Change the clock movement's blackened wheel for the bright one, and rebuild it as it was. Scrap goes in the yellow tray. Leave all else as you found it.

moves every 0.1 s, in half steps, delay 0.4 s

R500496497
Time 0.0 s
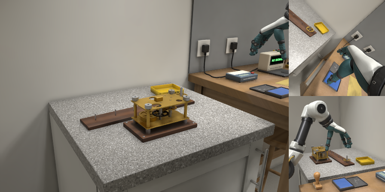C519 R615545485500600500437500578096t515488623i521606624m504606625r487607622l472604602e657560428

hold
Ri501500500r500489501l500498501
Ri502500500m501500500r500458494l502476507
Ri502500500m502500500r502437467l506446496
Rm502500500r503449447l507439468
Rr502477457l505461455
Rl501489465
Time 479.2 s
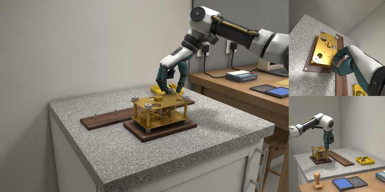C519 R525568451501600500406501465023t515528625i524565626m506565625r490540566l479540559e594528400

R501496494502452499500t500507499i500494499m500495500
R504496495502486499500t499505498i500498499m500499499
R504496495502520499500t499509497i500496499m500498499r500500499l501500499
R505496496502550499500t500514495i499495498m500497498r500500497l501500497
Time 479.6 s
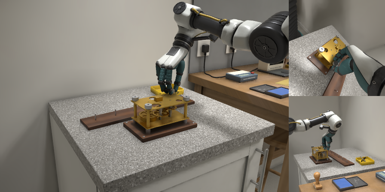C519 R524568452500600500435500424015t516532625i524561626m506562625r490540566l478539560e574517402

R504496495500568500500t501514496i499494498m500495498
R502496496500580500500r500500497l501500497
R501496494501586502500m499494497r500500497l501501497
R501496494501594502500
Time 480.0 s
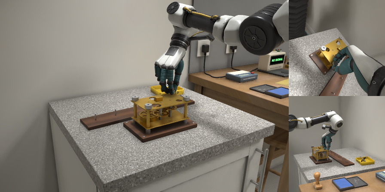C519 R524568451501600500431501427013t515533625i524560626m507562625r490540565l479539558e576519402

R502496496501598502500t503512496r500500497l500500498
R500496497500602500500m500494498r500501497l500500498
R500496497500600500500
R500496497501604502500
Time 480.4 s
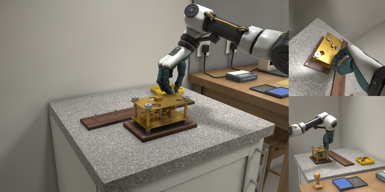C519 R525568451501600500404501473012t514534624i524560625m506562625r490540561l479540555e597529399

R500496497503608500500t503511497m500493497r500501498l500501499
R500496497502616499500
R500496497502622499500
R502496499502630499500i498493498r500501499l500501499
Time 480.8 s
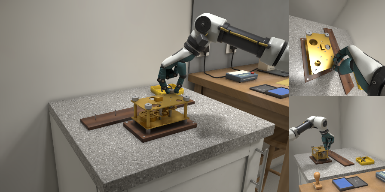C519 R524568451501600499408501538012t515535624i524560625m506563625r490541558l479540553e607536393

R503496498500634497500
R503496498500636497500
R502496496500632497500
R502496496500630497500
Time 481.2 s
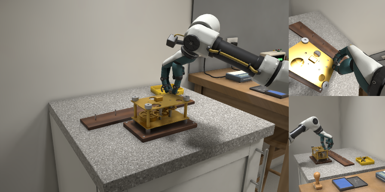C519 R524568451499600499461501592012t516535624i524561626m506562625r490542557l478541552e593547381

R502494496500608497500t499510497m500495499r499501499
R504494495500582497500t499511496i498491497
R504494495500548497500
Rt499512496i498492497
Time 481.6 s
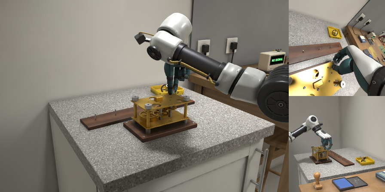C519 R524568451499600499546501589012t517534625i524561626m506561625r490542556l478542551e569543375

Rm500496498
R504496495
hold
R504496495498488501500t499507498i499496499m500498499
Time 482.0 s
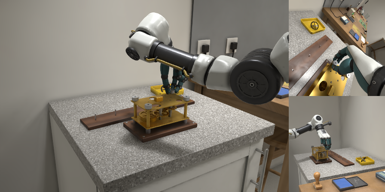C519 R524568451500600500576500565012t517533624i524561626m506560625r490543556l478542551e559537377

R504496495498466501500t500501500i500499500m500500501
R504496495498436501500t500498500i500502500m500502500
R503496498500402500500t499496500i500504500m500504500
R503498498500378500500t499496500m500504500
R502498499500366500500m500503500
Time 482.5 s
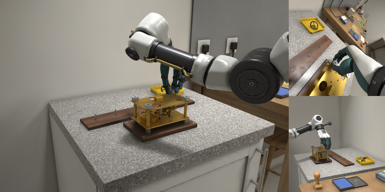C519 R524568451500600500571500570014t517533625i524562626m507560625r490543556l478542551e561538376

R500496497500366500500r500499504l501498502
R499496498501366502500t499500500l501498503
R498496497500368503500r500499504
R498494497500372503500r500499504l500499502
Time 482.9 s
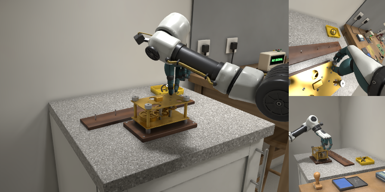C519 R525568451501600499509501600022t517529625i524566626m507564625r490543556l478542551e579547376

R498492497500378503500l500500502
R498494497500386503500r500499503l500500502
R498494497500394503500i500499499r500500502
R498494497500396503500r500500502l501500502
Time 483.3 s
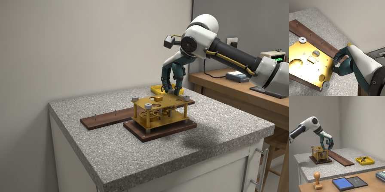C519 R525568451502600499431502572022t516528625i524566626m507565625r490541561l479539554e601543386

R499494498500398503500
R499494498498400501500l500500502
R499494498498404501500l500500501
R498496497498410501500
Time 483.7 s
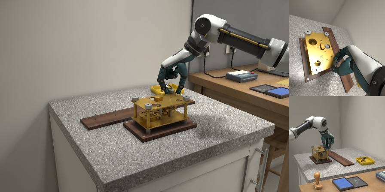C519 R525568451502600500400502509022t516529625i524565625m507565625r490541564l478539557e605533396

R499496496501416502500t499506499i500497500m500496500r500500502l501500502
R499496496501426502500m500495500
R500494497502440499500i500496500m500495500
R501494494500460500500t500499500i500496500m499500500
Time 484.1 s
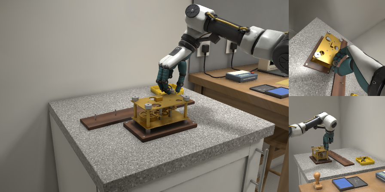C519 R525568452501600500414501449022t516529625i524565625m507565625r490541565l478539558e587526401

R502494493502496499500i500496500
R504496495502530499500t500504499i499500500m500498499r500500499l500500499
R506498495502556499500t500509498i499499500m500495499r500500497l500500498
R505496496500572500500t501511497i499498499m500495498l500500497
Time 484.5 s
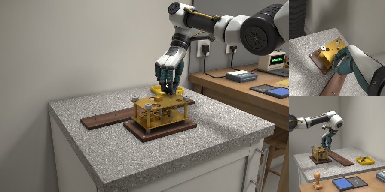C519 R524568452500600500442500419016t515531625i524561625m506561626r490541567l479539560e569513402

R504496495500582500500i499496498m500495498r500500497l501500497
R502496496500590500500t502510497i499495498m500493497r500500497
R501496494501596502500r500500497l501501498
R502496496501600502500r500500497l500500498
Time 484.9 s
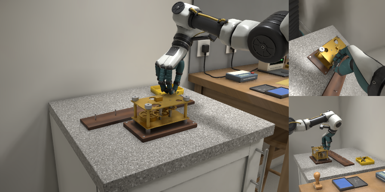C519 R524568451501600501421501438014t514533624i524561625m506561625r490541564l479539558e583523401

R502496496501602502500r500500497l500500498
R502496496501604502500l500500498
R502496496501606502500t503508498r500501497l500501498
R502496496500612500500
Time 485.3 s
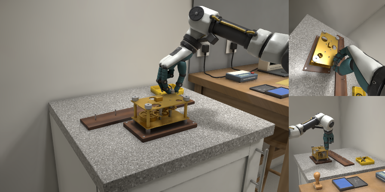C519 R524568451501600500400501494013t514534624i523561625m506562625r490541561l479540555e602531398

R502498496500620500500
R500496497502628499500r500501498l500501499
R502496496502630499500
R502496496500632497500
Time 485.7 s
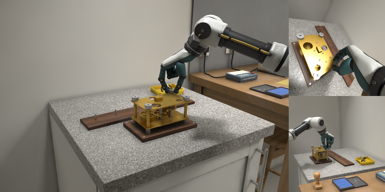C519 R524568451500600499419501558013t515534624i524561625m506562625r490541558l478540553e605540390

R502498496500632497500
R502496496500634497500t499508498r499501500l500501499
R502496496500626497500
R502496496500604497500t499508498m500495498
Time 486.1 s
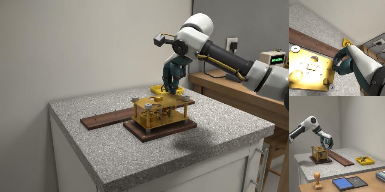C519 R524568451499600499489501599013t517534624i524562625m506561625r490542556l478541551e585548377

R502496496500566497500t499505499i499497499m500497499
R502496496500510497500t500501500i500499500m500499500
R502496496499458498500t501499500i500502500m500502500
R504496495500412500500t501497500i500504500m500504500
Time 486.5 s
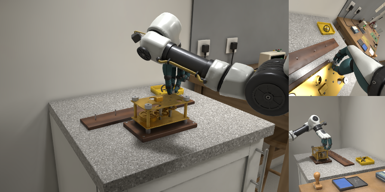C519 R524568451499600499564501577013t516533624i524561625m506560625r489543556l478542551e564540376

R503496498500384500500
R502496499501372502500
R500496500501368502500
R499496498501368502500t499499500i500499500m500501500r500500503l500499501
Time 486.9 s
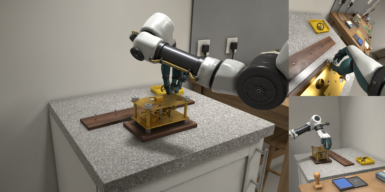C519 R524568451500600499552501586017t517531625i524564625m506561625r489543556l478542551e567542375

R499494496501368502500r501498506l501498505
R499494496500372503500m500501500r500499504l501497505
R500494497498378501500l501498505
R499494498498388501500r500500502
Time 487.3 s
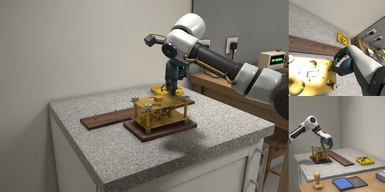C519 R525568451501600499470501595021t517529625i524565625m506564625r489543557l478542551e590547379

R499494498500394503500
R499494498498398504500
R500494500498398501500r500499501
R497494500498400501500
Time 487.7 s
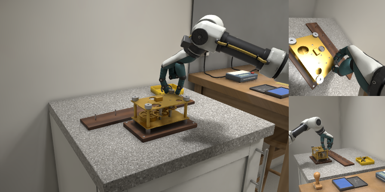C519 R525568451502600500410502544022t516529625i524565625m506565625r490542561l478539557e606538392

R497496500500404500500r500499501
R499496498500410500500
R500496497500412500500t499503500i500498500m500498500r500500503l500500502
R499494496500424500500t499506500i500495500m500495500
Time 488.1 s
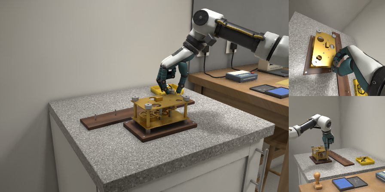C519 R525568451501600500402501479022t516529625i524565625m506565625r490541563l479539557e598530399

R499494496500436500500
R501494494500450500500t500503500i500495500m500495500
R502494493500470500500t500503499i500499500m500499500
Rt500508498i499497499m500498499r500500499l501500499
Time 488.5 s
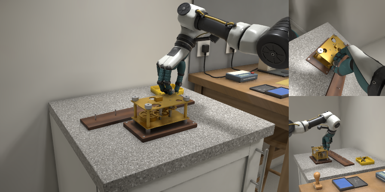C519 R524568451500600500428500430017t515531625i524563625m506563625r490540566l478539559e578520402

R504496495502498499500t500514496i499497498m500497498r500500497l501500497
Rt500514495i499496498m500496497
Rt500514496i499495499m500494498r500500497l501500497
Rr500500497l501501498
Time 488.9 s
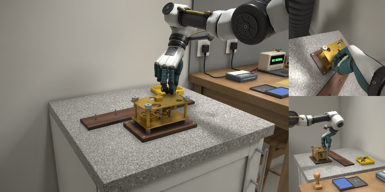C519 R524568451500600500446500416015t516531625i524560626m506561626r490540566l478539559e567510403

R501496494503512500500t499512496l501501498
R501496494503528500500t499513496r500500497l500500498
R504496495501544502500
R502496496500562500500r500501497l500500498
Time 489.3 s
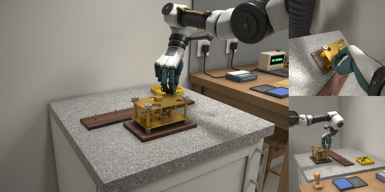C519 R524568452500600500446500416013t516533625i523560626m507561625r490540562l479539556e566510403

R502496496500574500500
R502496496500584500500
R502496496501590502500t502513496m499494497r500501498l500501499
R502496496500596500500
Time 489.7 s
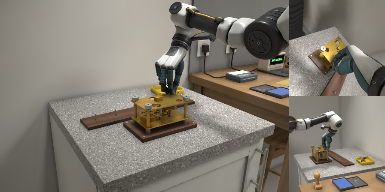C519 R524568451501600501427501432013t514533625i523560626m507561626r490540559l479540553e579521402

R502496496500600500500
R500496497500600500500t503512496i499495498m500493497r499501499l500501499
R500496497501602502500
R500496497501606502500
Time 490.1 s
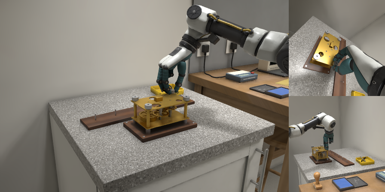C519 R524568451501600501401501483012t514534624i523560626m506562625r490542557l479541552e599531398

R502496496500614500500
R502496496502622499500
R502496499500628497500
R503496498500630497500
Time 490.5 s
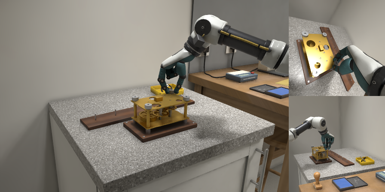C519 R524568451500600499412500547012t515534624i523561626m506562625r490542556l478542551e607538391

R503496498500634497500t501510497i499492498m499492497
R502496496500632497500
R502496496500634497500
R502496496500618497500
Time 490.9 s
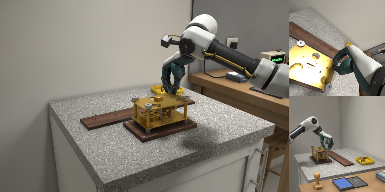C519 R524568451499600499474501597013t516534624i524561626m506561625r490542556l478542551e589547379

R502494496500594497500t500512497m500495498
Rt500506499i499496499m500498499
R504496495500496500500t500501500i500501500m500501500
R504496495500442500500t500498500i500503500m500502500
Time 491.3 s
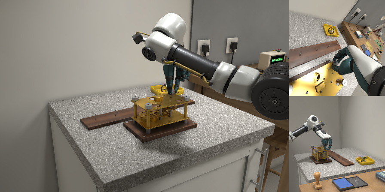C519 R524568451499600500555501583012t516534624i524561626m506560625r490542556l478542551e566542375

R505496496498402501500t500496499i500504500m500504500
R503496498498378501500i500503500m500504500
R502496499500366500500m500502500
R499496498501364502500i500502500m500501500r500499502l500499501
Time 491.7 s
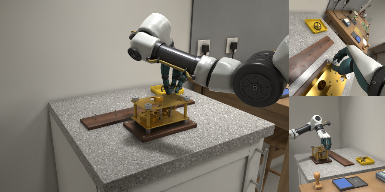C519 R524568451500600500562500579015t517532625i525563626m506561625r490542556l478542551e564541375

R499496498501366502500t499499500i499500499l500499504
R499496496501368502500r500498506l500499503
R499494496501372502500m501501500r500499504l501499505
R499494496500380503500
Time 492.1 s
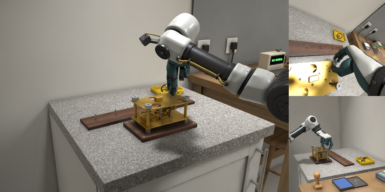C519 R525568451501600499485501599022t516529624i525566626m506564625r490542557l478541551e585548377

R498494497500386503500r500500502l500500503
R498494497500394503500r500500502l500500502
R498494497500396503500r500500502
R498494497498398501500r500500502
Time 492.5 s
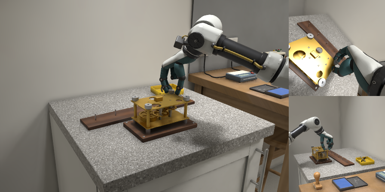C519 R525568451502600500417502556023t515528624i524566625m506565625r490540562l478540556e605540390

R499494498498400501500l501499501
R498494497498406501500
R499494498498410501500
R498496497500416500500t500504500i500496500m500495500r500500501
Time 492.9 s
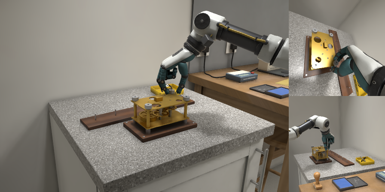C519 R525568451501600501400502491023t515528624i524566625m507566625r490540564l478540558e601531398

R499494496501428502500
R501496494501440502500i500496500m500495500
R504496495502464499500t500499500i500496500m500495500
R502496496502500499500i500496500m499500500
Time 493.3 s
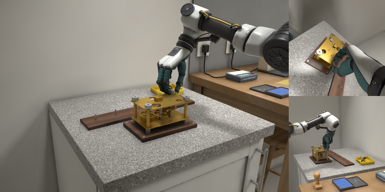C519 R524568452500600500423500436021t515529624i524565625m507565625r490540565l479539559e581522401

R505496496502530499500t499499500i500495500m500501500
R508496497502556499500t500503499i500500499m500498499
R505496496500572500500t500507499i499498499m500495499r500500499l500500499
R503496498500582500500t501511497i499496498m500493497r500500497l501500497
